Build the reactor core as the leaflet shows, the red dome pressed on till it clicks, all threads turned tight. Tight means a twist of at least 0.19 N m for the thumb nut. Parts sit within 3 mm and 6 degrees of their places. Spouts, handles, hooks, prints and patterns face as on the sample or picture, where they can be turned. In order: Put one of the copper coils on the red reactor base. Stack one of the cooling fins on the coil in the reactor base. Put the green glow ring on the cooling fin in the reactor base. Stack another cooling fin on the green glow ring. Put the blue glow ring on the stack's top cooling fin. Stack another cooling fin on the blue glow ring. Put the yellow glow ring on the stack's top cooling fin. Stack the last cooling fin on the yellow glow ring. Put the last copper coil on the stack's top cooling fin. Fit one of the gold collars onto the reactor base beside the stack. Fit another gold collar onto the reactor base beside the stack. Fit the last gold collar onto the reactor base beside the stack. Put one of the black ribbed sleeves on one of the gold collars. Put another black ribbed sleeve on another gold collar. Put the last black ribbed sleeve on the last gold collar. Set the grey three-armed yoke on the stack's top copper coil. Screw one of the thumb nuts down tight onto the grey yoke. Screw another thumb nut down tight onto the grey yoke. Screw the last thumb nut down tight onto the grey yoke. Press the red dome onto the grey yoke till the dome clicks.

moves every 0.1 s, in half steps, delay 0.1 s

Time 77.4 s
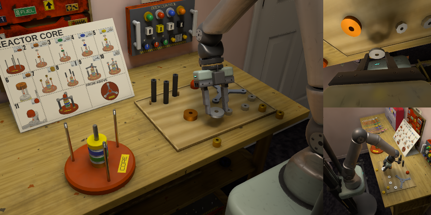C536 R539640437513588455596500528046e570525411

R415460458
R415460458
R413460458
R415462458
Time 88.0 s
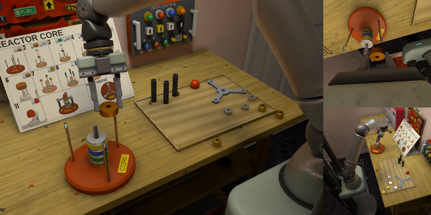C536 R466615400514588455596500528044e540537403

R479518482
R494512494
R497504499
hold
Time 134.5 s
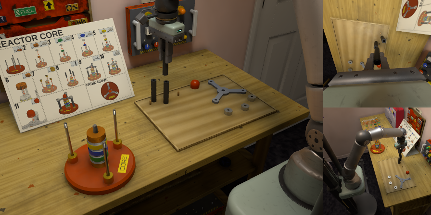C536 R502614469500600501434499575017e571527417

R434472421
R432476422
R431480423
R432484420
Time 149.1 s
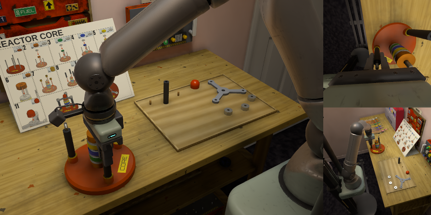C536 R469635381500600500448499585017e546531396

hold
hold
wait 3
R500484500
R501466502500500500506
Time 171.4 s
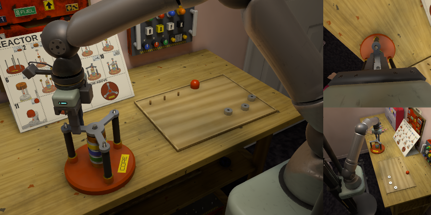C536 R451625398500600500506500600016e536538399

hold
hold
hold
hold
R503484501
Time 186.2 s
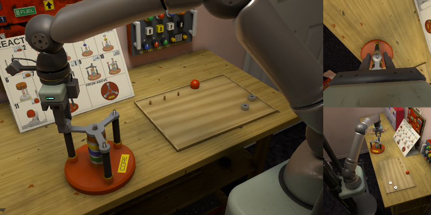C536 R443623398500600500477500597037e531542397

R500502500500400500500
R500502500500398500500
R500500500500398500500
R500498500500398500500
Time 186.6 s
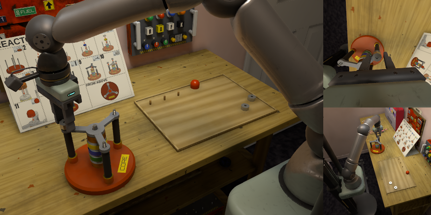C536 R443623398500600500415500553037e531543402

R500500500500398500500
R500502500500398500500
R500500500500398500500
R500500500500398500500
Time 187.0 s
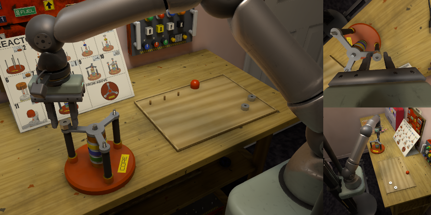C536 R443623398500600500403500478037e531546407

R500500500500398500500
R500500500500400500500
R501500502500412500500
R500500500500428500500
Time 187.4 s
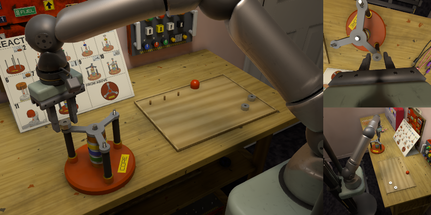C536 R443623399500600500443500418037e531548412

R500500500500458500500
hold
R500500500
hold
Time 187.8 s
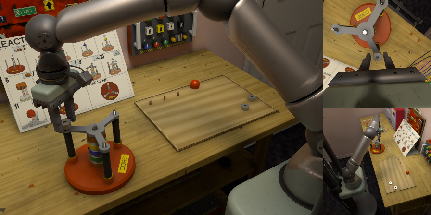C536 R443623399500600500459500409037e531549413

R500500500500504500463
R500500500500526500500
R500500500500552500500
R500500500500576500500
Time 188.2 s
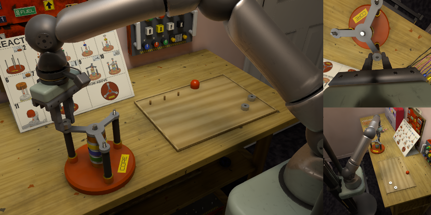C536 R443623398500600500442500419026e531548412

R500500500500594500500
R500500500500602500500
R500500500500602500500
R500500500500602500500
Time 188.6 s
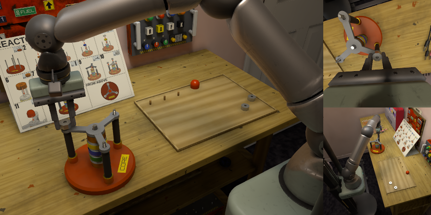C536 R443623399500600500402500480026e531545407

R500500500500602500500
R500500500500602500500
R500500500500602500500
R500500500500602500500
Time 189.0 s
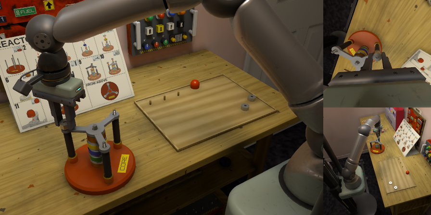C536 R443623399500600500417500556026e531543401

R500500500500602500500
R500500500500602500500
R500500500500600500500
R500500500500602500500
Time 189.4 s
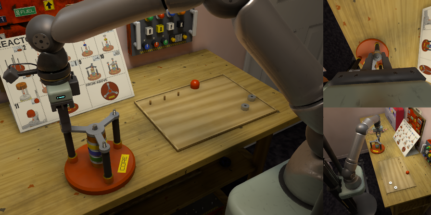C536 R443623398500600500480500598026e531542396

R498500501500604500500
R498500501500602500500
R498500501500602500500
R498500501500602500500
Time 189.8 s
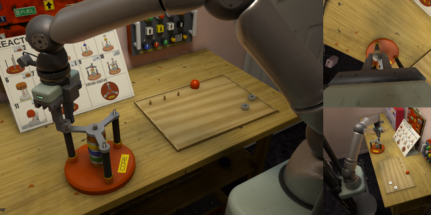C536 R443623398500600500556500583026e530541391

R498500501500602500500
R498500501500602500500
R500500500500602500500
R500500500500602500500
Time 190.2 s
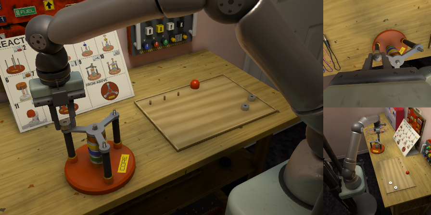C536 R443623398500600500598500519026e530541386

R501500502500602500500
R501500502500602500500
R501500502500602500500
R500500500500602500500
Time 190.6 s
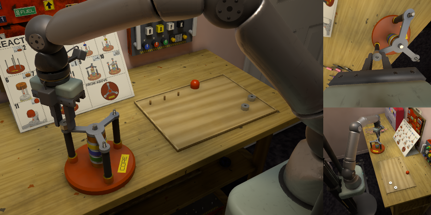C536 R443623398500600500583500444026e529541381

R500500500500600500500
R500500500500588500500
R501500502500572500500
R500500500500542500500
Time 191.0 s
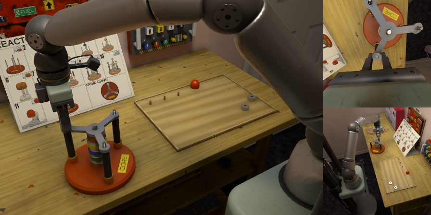C536 R443623398500600500530500405026e528542377

hold
hold
R500500500500474500512
R500500500500444500500
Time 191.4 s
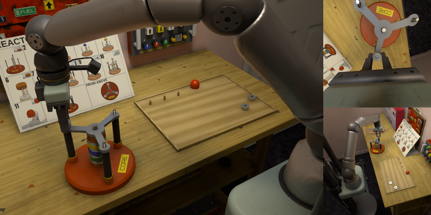C536 R443623398500600500532500405034e528542377

R500500500500422500500
R501500502500406500500
R501500502500400500500
R500500500500398500500
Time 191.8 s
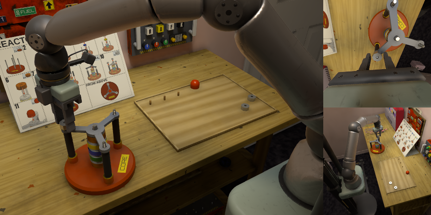C536 R443623399500600500584500446038e529541381

R499500498500398500500
R500500500500398500500
R500500500500398500500
R500500500500398500500
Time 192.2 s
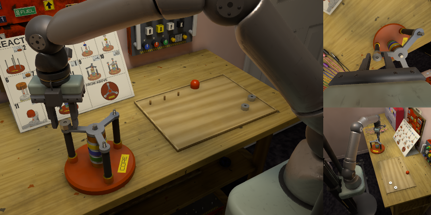C536 R443623398500600500598500522038e530541386

R500500500500398500500
R500500500500398500500
R500500500500398500500
R500500500500398500500
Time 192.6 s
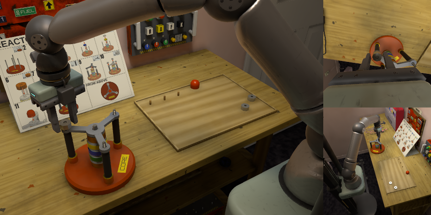C536 R443623398500600500554500584038e530541391

R500500500500398500500
R500500500500398500500
R500500500500398500500
R500502500500398500500
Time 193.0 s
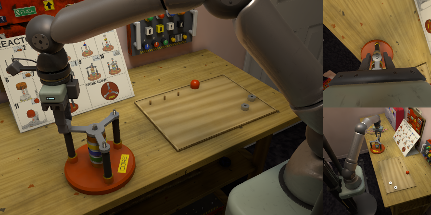C536 R443623398499600500478500597038e531542396

R500502500500398500500
R500500500500398500500
R500500500502398499500
R500500500502398499500
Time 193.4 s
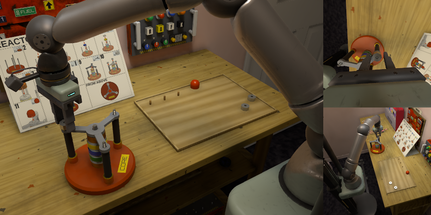C536 R443623398500600500415500553038e531543401

R500500500500398500500
R500500500500398500500
R500500500500398500500
R500500500500398500500
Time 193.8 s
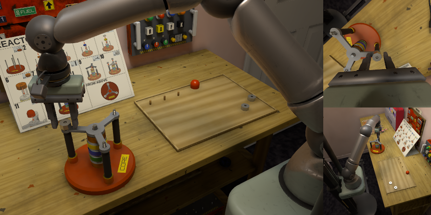C536 R443623398500600500403500477038e531545407

R501500502500398500500
R500500500500400500500e500516530
R500500500500412500500
R500502500500428500500
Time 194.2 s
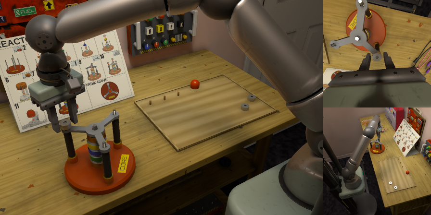C536 R443623399500600500443500418038e531548413

R499500498500458500500
R500500500
hold
hold
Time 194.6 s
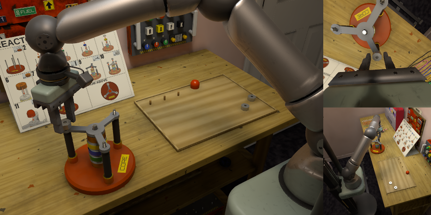C536 R443623398500600500460500408038e531549414

R500500500500526500463
R500500500500556500500
R500500500500578500500
R500500500500594500500
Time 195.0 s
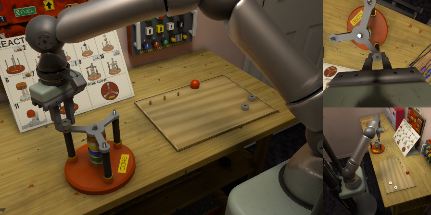C536 R443623399500600500429500429025e531548411

R500500500500602500500
R500500500500602500500
R500500500500602500500
R500500500500602500500
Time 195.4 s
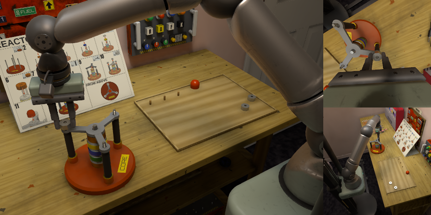C536 R443623399500600500400500500025e531545406

R500500500500602500500
R500500500500602500500
R500500500500602500500
R500500500500602500500
